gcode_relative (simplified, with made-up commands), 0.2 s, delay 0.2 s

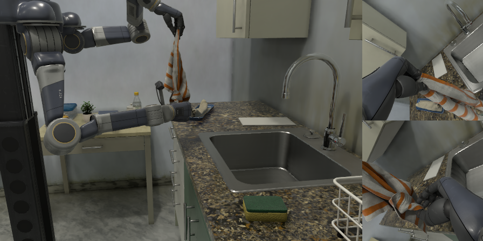R 525 -7 1055, 1 99 -17, 100 -1 0, 9, tips 15 36 124, 22 59 126, 3 61 126, -13 63 123, -28 62 109. L 523 40 1334, 21 20 -96, -98 0 -21, 0, tips 13 -48 124, 22 -52 126, 2 -52 127, -12 -47 122, -28 -49 109. Base. Camera 380 -1194 1334, 12 95 -27, 99 -13 -1

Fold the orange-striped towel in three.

T1 G91 G1 X0.3 Y-1.3 Z-0.8 A0.0 B0.0 C0.0 S26.1
T1 M100 (thumb) 0.4 -2.4 0.2
T1 M100 (index) 1.0 3.3 -0.1
T1 M100 (middle) 0.4 4.3 0.0
T1 M100 (ring) 0.0 4.0 -0.5
T1 M100 (little) 0.1 4.6 0.0
